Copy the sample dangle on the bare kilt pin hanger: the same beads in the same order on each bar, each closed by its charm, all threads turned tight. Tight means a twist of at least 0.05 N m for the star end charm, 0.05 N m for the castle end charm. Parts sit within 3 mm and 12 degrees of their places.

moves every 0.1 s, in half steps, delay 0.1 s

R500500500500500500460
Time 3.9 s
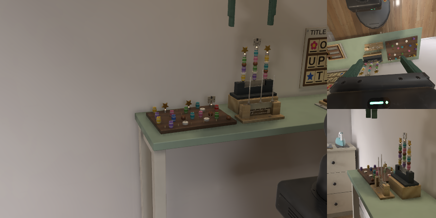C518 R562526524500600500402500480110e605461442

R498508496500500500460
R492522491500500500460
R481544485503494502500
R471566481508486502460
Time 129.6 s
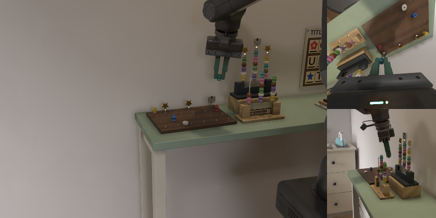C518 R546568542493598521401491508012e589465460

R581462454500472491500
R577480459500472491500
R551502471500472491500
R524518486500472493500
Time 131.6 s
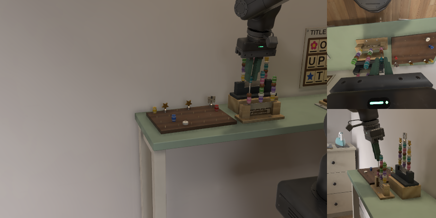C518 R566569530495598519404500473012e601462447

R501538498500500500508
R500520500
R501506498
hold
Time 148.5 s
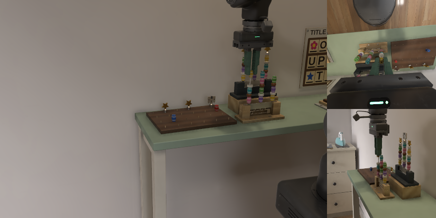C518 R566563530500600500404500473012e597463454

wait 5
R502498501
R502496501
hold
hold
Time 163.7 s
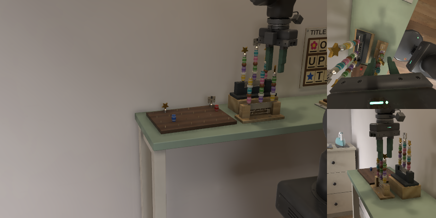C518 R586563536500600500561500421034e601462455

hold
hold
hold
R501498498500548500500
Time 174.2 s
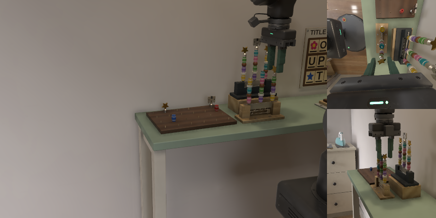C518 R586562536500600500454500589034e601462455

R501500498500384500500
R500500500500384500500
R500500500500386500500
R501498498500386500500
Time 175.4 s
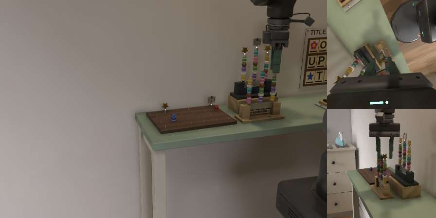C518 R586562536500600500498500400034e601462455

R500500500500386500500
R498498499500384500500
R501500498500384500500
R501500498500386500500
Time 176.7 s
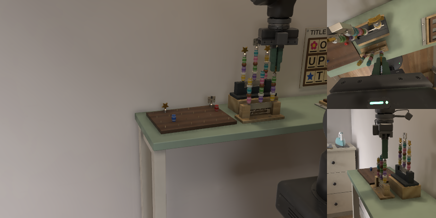C518 R586562536500600500600500502004e601462455

R501500498500596500500
R501500498500614500500
R501500498500614500500
R500500500500614500500
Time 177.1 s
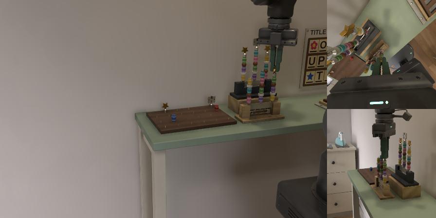C518 R586562536500600500584500447004e601462455

R500500500500616500500
R501500498500616500500
R501500498500614500500
R501500498500614500500
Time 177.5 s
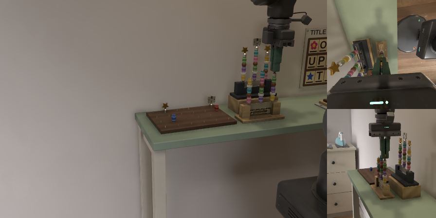C518 R586562536500600500512500401004e601462455

R500500500500614500500
R501500498500614500500
R501500498500616500500
R501500498500616500500
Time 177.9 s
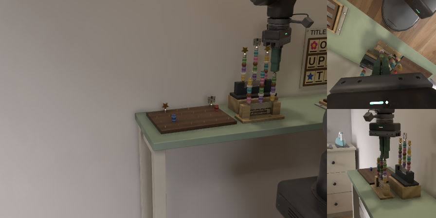C518 R586562536500600501424501435004e601462454

R500500500499614502500
R500500500499614502500
R501500498500616500500
R499500497500616500500
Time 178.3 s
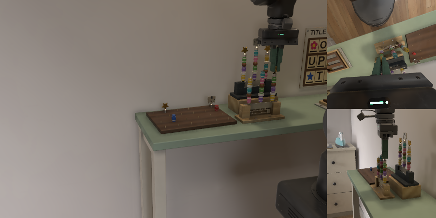C518 R587562536500600500400500506004e601462455

R501500498500614500500
R500500500500614500500
R500500500500614500500
R500500500500614500500
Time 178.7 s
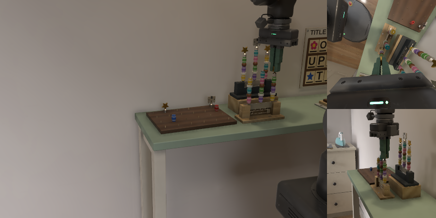C518 R587562536500600500450500587004e601462455

R499500497500616500500
R499500497500616500500
R501500498500614500500
R500500500500614500500
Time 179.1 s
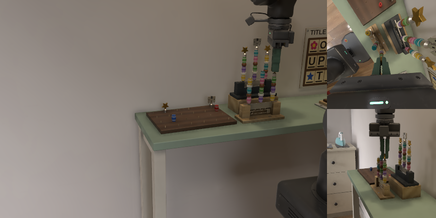C518 R587562536500600500525500597004e601462455

R500500500500606500530
R500500500500566500500
R499500497500524500500
hold
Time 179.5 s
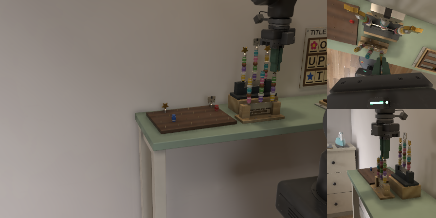C518 R586562536499600500582501557004e601462455

hold
hold
hold
R500500500
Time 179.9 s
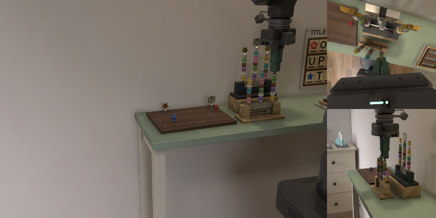C518 R586562536499600500583500555005e601462455

hold
hold
R501498498500492500500
R501498498500452500500
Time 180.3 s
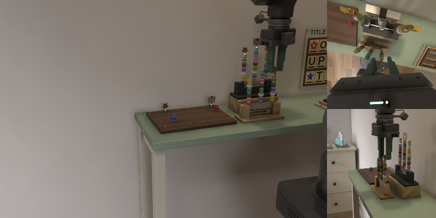C518 R586563536499600500583501555034e601462455

R501498498500410500500
R500500500500392500500
R500500500500388500500
R501500498500386500500
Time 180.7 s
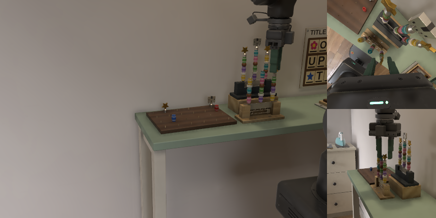C518 R586562536500600499540501592034e601462455

R501498498500388500500
R501498498500388500500
R500500500500388500500
R500500500500388500500
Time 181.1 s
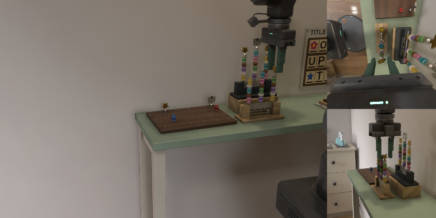C518 R587562536500600500457501590034e601462455

R501500498500388500500
R501500498499388502500
R501500498499396502466
R500500500500436500500
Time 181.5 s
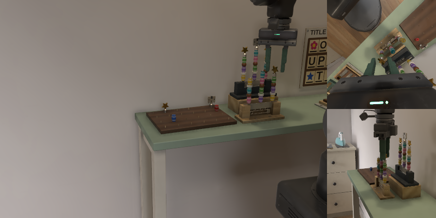C518 R587562536500600500403500526034e601462455

R500498500500478500500
R500498500500496500500
hold
hold
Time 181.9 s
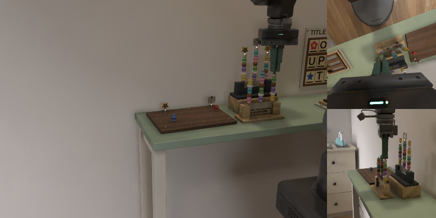C518 R586562536500600500400500497004e601462455

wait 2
R501500498500548500500
R499500497500596500500
R499498497501612498500
R501498498500612500500
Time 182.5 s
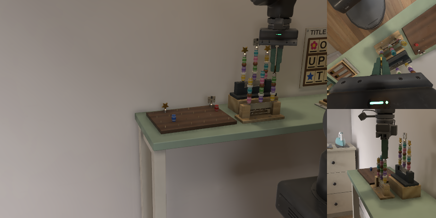C518 R586562536500600500405500532004e601462455

R501500498500604500500
R501500498500590500500
R501500498500568500500
R501500498499548502500
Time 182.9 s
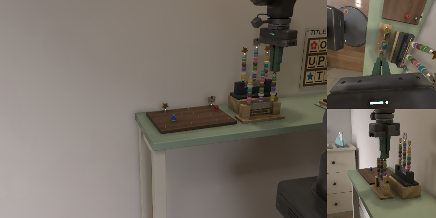C518 R586562536500600500454500589004e601462455

R501500498497526501500
R501498498498510499500
hold
hold
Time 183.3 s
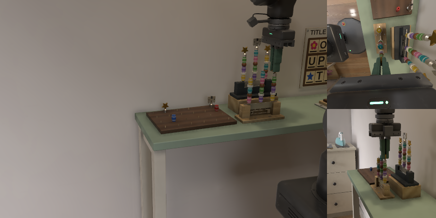C518 R586562536500600500473500596004e601462455

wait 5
R501498498500502500516
hold
hold
hold
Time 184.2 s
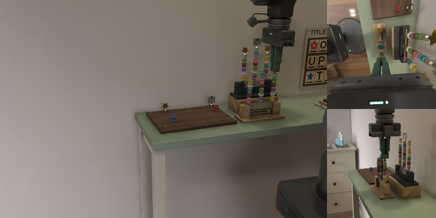C518 R586562536500600500473500596004e601462455

hold
R501498498
hold
hold
R501482498
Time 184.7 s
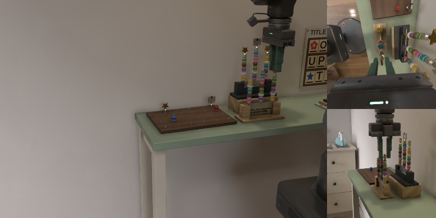C518 R587562536500600500474500597020e601462455

R498460499
R487438499
R467432502500498500500
R438460504500490500500
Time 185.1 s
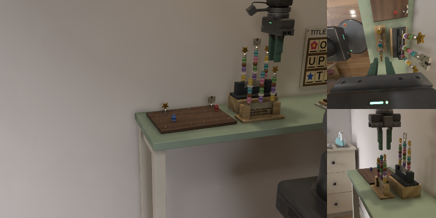C518 R584552536500600500474500597020e602462452

R412498505500478500500
R402522506498462499500
R402530506500452500500
R405536505500448500500
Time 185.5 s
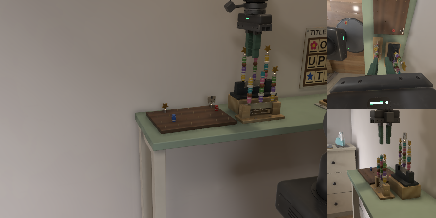C518 R565552538501600500454501589020e598463455

R407540505500446500513
R407542505502446501500
R409542506502448501500
R409544506502448501500
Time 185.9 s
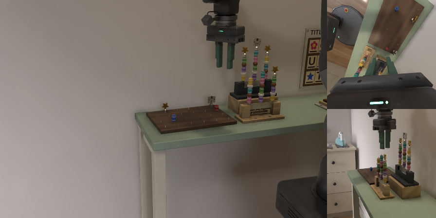C518 R544561539502600501423501564033e587466463

R409546506502448501500
R412546505502448501500
R412548505502446501500
R412548505502446501500
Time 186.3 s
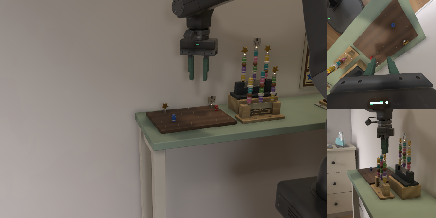C518 R524571540501600502404501528033e574471471

R414548506502448501500
R419548504502448501500
R429546503502450501500
R451536502502460501500
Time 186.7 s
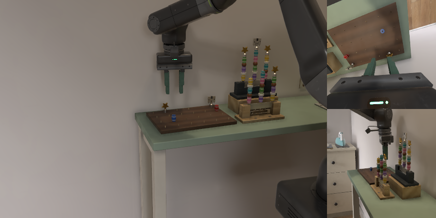C518 R505582542501600504401501488033e560479477

R472524500501472503500
R488510500501484503500
hold
hold
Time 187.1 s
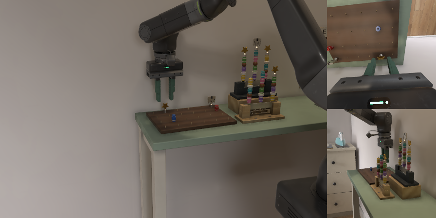C518 R499587542499600504405501470033e554484479

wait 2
R503508502500502500500
R505518503
R503528502
R502530501
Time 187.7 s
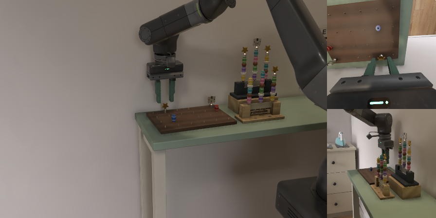C518 R500590543499600504404501471033e553485480

R503522499
hold
R501500498
R501500498502502501483
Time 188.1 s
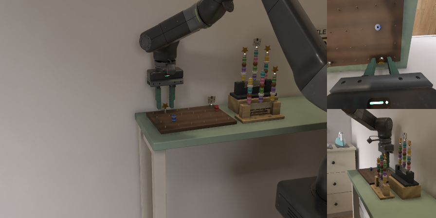C518 R500594543499600504404501471033e551486481

hold
R504498498500500500500
hold
hold
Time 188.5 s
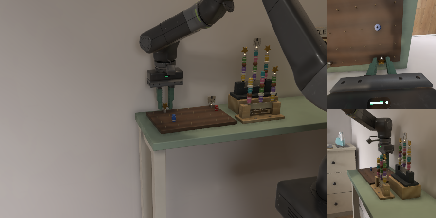C518 R500595543499600504404501471024e551486481

hold
R501486498
R505474499
R526458494
R552446490500496500500
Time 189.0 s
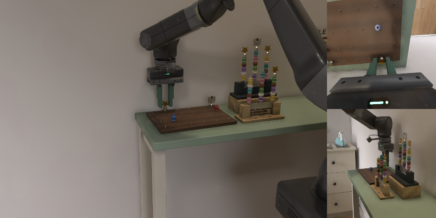C518 R500592543499600504404501471024e553485481

R571440488500472500500
R582442485500446500500
R586442482500434500500
R586444482500434500500
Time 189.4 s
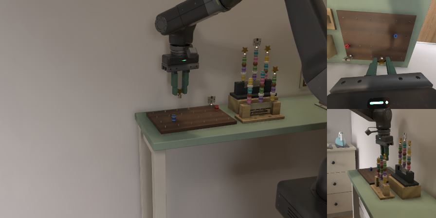C518 R514580540498600504413500451024e565476475

R588448483498434499500
R588450483499434497500
R591450483501434498500
R593452482500432500500
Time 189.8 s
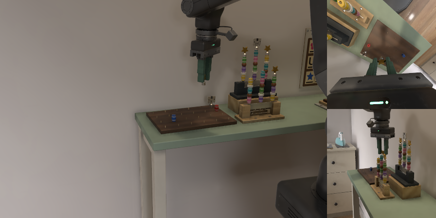C518 R533569537496600502448500415024e580468466

R593458482500432500500
R593464482499434497500
R592474484499434497500
R585488484500434500500
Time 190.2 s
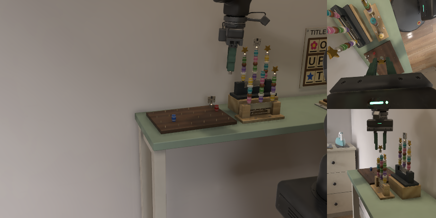C518 R553559533495600500496500400024e594463457

R557506489500434500500
R528516495501438498500
R510514499501462498500
R503504499501486498500
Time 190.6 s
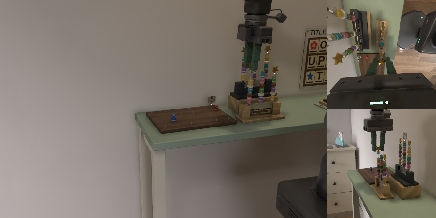C518 R566560530496600498544500410024e598462453

hold
hold
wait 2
R500500500
R500502500
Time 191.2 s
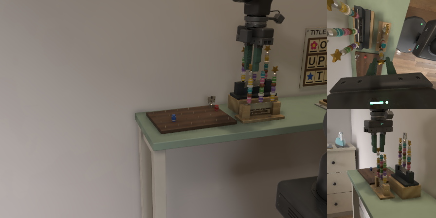C518 R566560530497600498550500413024e598462453

hold
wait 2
R501500498
R501504498
R501508498
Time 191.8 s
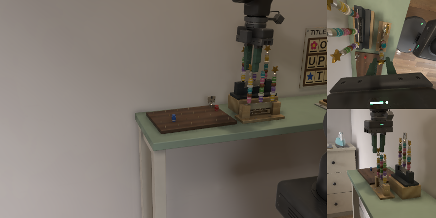C518 R566561531497600498550500413024e598462454

R503510499499500502500
R503510499
R500508500
R501500498
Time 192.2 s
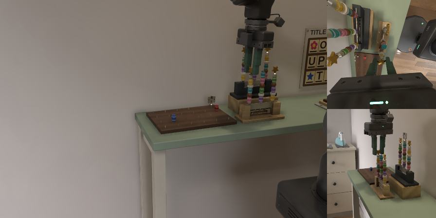C518 R566563531496600498550500413024e598463454

hold
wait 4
R500500500500508500500
R500500500500546500500
R500500500500586500500
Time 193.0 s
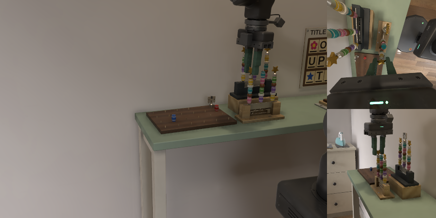C518 R566563530496600498547500412024e598463454

R500500500500602500500
R500500500500604500500
R501500498500606500500
R501498498500606500500
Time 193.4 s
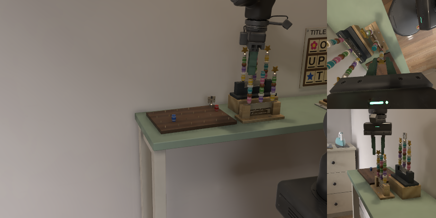C518 R566563531496600502468500405024e599462452

R501498498500606500500
R500500500498606499500
R500498500500606500500
R500498500500606500500
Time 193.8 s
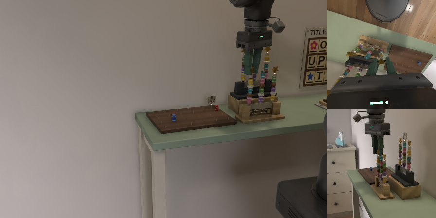C518 R566563531498600504414500449024e599462452

R503498499500606500500
R503500499500608500500
R501500498500608500500
R501498498500606500500
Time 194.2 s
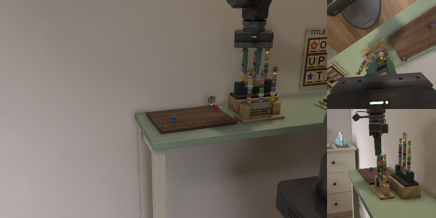C518 R566563531501600504404500528024e598462453

R501498498500606500500
R501500498500606500500
R501500498500606500500
R501498498500606500500
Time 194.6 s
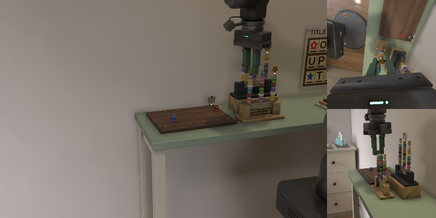C518 R566563531504600501464500593024e597463454

R501498498500606500500
R501498498500606500500
R501498498500606500500
R501498498500600500510
